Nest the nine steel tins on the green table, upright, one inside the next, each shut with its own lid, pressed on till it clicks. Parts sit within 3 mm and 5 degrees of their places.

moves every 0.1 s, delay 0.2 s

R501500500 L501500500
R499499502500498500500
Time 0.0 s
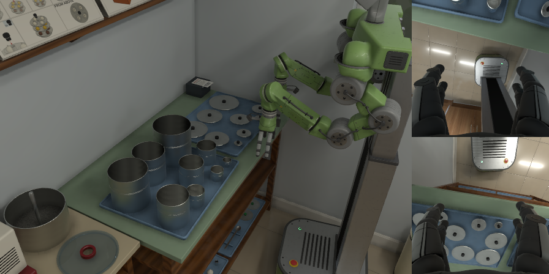C534 R589746670500600500469500405126t518426647i518574647m482574647r482426647e660711661 L567746597500600500531500595126t518574647i518426647m482426647r482574647e632709565

R496498505500495500500
R492498510500490500500
R486497517500483500500
R481496524500477501500
R478495529500472501500
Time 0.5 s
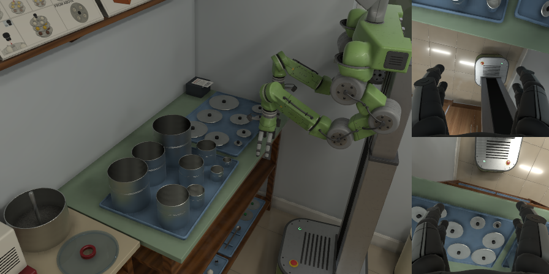C534 R585745675501600500485500401126t518426647i518574647m482574647r482426647e656709661 L567746597500600500531500595126t518574647i518426647m482426647r482574647e632709565

R476494531501469500500
R476494533501468501500e470496513
R477494533500468501500e472497514
R478494532501468501500e472496515
R478494532501468501500e474494516
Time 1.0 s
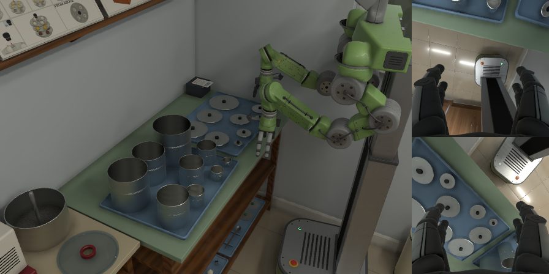C534 R572743692501600499541499409126t518426647i518574647m482574647r482426647e640706668 L567746597500600500531500595126t518574647i518426647m482426647r482574647e632710565

R479494532501467501500 L501499499
R479494532501467501500
R479494531501468502500
R480493531501468502500
R480494531501468501500
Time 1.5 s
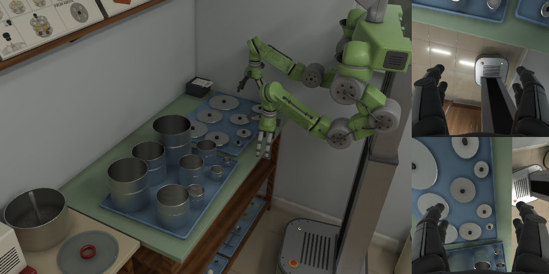C534 R560740710501600499586499450126t518426647i518574647m482574647r482426647e626699677 L567746597500600500531500595126t518574647i518426647m482426647r482574647e632709565

R480494531501468501500
R481494530501468501500
R481494529501469501500
R481494528501470502500
R484494525500473502500
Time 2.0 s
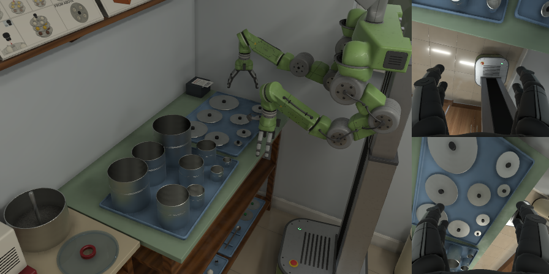C534 R549737727501600500600499508126t518426647i518574647m482574647r482426647e613690688 L567746597500600500531500595126t518574647i518426647m482426647r482574647e632709565

R487495520501478501500e485491515
R491496514501484501500e489498510
R494498508501489501500
R498498504
hold
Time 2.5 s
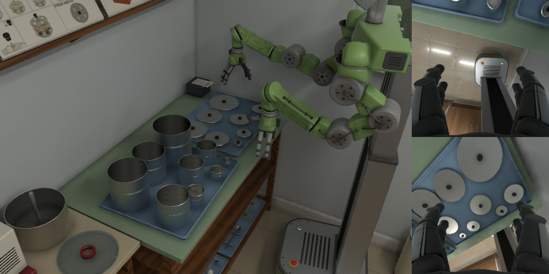C534 R542735737501600500590500544126t518426647i518574647m482574647r482426647e606685695 L567746597500600500531500595126t518574647i518426647m482426647r482574647e632710565

R501499499500500501500
hold
hold
B501502502
B504508506
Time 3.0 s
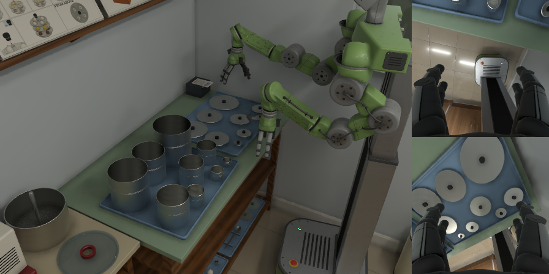C534 R542735737500600500589500545126t518426647i518574647m482574647r482426647e606685695 L567746597500600500531500595126t518574647i518426647m482426647r482574647e632709565

B508516512
B511524518
B514531525
B518539530
B521545535
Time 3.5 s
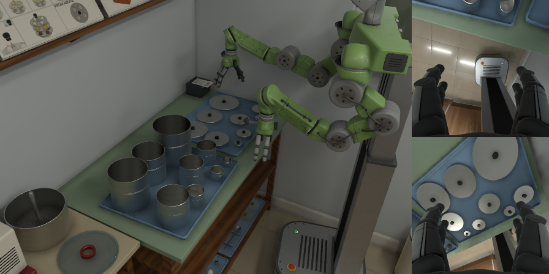C534 R528736723499600499587501549126t518426647i518574647m482574647r482426647e594685684 L560746584500600500525500597126t518574647i518426647m482426647r482574647e627710556

B522550539
B524554542
B526558545
B527561548
B527564549
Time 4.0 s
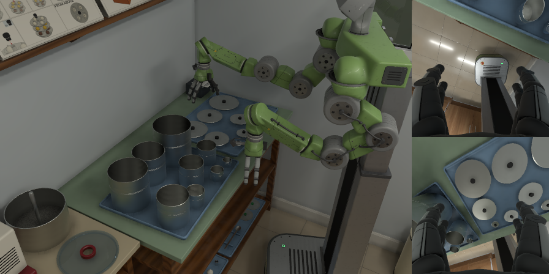C534 R492735677500600500578501562126t518426647i518574647m482574647r482426647e564685649 L545746545500600500511500599126t518574647i518426647m482426647r482574647e616709527

L501500498 B528564549
B528564549
B527561548
B526559546
B524555543
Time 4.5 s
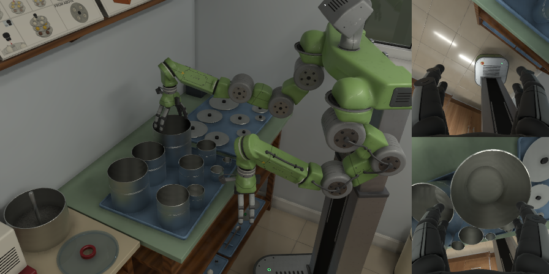C534 R458735614500600500566500576126t518426647i518574647m482574647r482426647e534685600 L535746494500600500492500600126t518574647i518426647m482426647r482574647e608709490

B523552540
B521546536
B518540531
B515533526
B512526520
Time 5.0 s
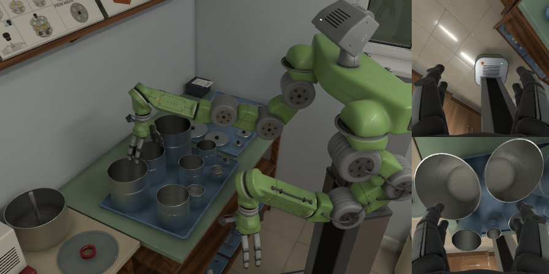C534 R441735561500600500554500584126t518426647i518574647m482574647r482426647e518685559 L534746454500600500477500597126t518574647i518426647m482426647r482574647e607709461

B509518514
B505510508
hold
hold
hold
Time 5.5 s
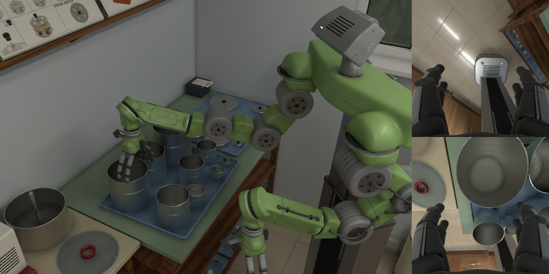C534 R437735543500600500550500587126t518426647i518574647m482574647r482426647e514685545 L535746441500600500473500596126t518574647i518426647m482426647r482574647e607709451

hold
hold
hold
hold
hold
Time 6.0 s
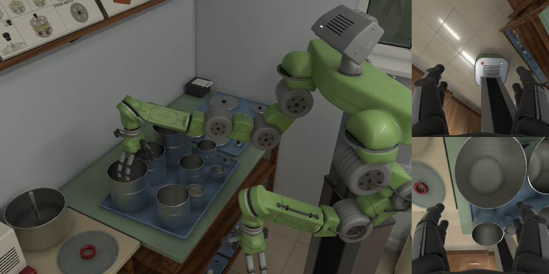C534 R437735544500600500550500587126t518426647i518574647m482574647r482426647e514685545 L535746441500600500473500596126t518574647i518426647m482426647r482574647e607709451

hold
R498498505500501500500t500502500i500499500m500499500r500501500
R493497510500502500500t500507500i500493500m500493500r500507500e490501505
R488497516500503500500t500512500i500488500m500488500r500512500e486499508
R485497520500503500500t500511500i500489500m500489500r500511500
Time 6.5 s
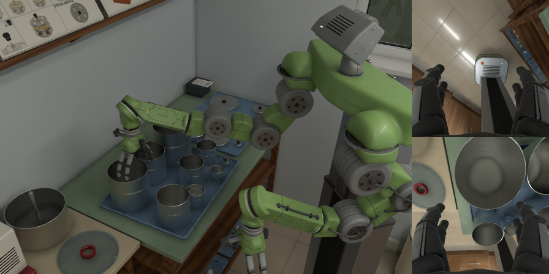C534 R435735546500600500551500586126t518429647i518571647m482571647r482429647e512685546 L535746442500600500473500596126t518574647i518426647m482426647r482574647e607710451

R484498522500504501500t500508499i500489499m500490499r500510499
R485502522500504501500t500505500i500496500m500496500r500504500
R489510518500503501500t500505500i500496500m500496500r500504500
R492516513501502501500t500498501i500494501m500494501r500506501
R496516506t500506501i500480500m500481500r500519500
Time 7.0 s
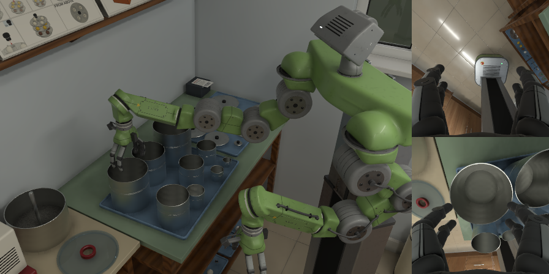C534 R427737557500600499557500582098t518443647i518557647m482557647r482443647e504681552 L535746442500600500473500596126t518574647i518426647m482426647r482574647e607710451

R499512501t500501500i500500499m500499500r500501500
R502507500t500507500i500496500m500495500r500505500
R502503500t500499499i500509499m500509499r500491499
hold
hold
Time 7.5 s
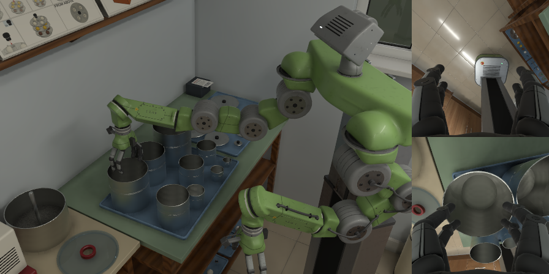C534 R425743559500600500557500582086t518448647i518549647m482549647r482451647e503684552 L535746442500600500473500596126t518574647i518426647m482426647r482574647e607710451

R501499499i500503500
hold
R502500499
R502505497
R501511496
R500521496
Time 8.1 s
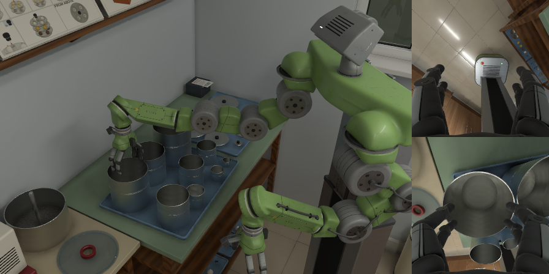C534 R425743559500600500557500582094t518445647i518555647m482555646r482445646e503685552 L535746442500600500473500596126t518574647i518426647m482426647r482574647e607710451

R501529498500500500500
R501526499
R501517500
R502509500
R502504500
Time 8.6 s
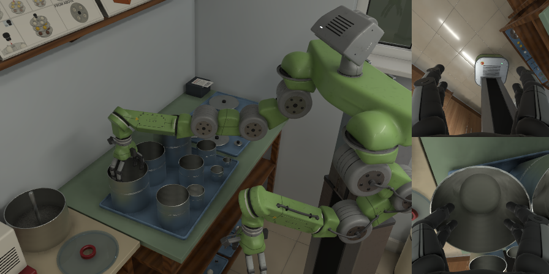C534 R425756558500600500557500582094t518445647i518555647m482555646r482445646e502690552 L535746442500600500473500596126t518574647i518426647m482426647r482574647e607710451

R502501499
hold
hold
hold
hold
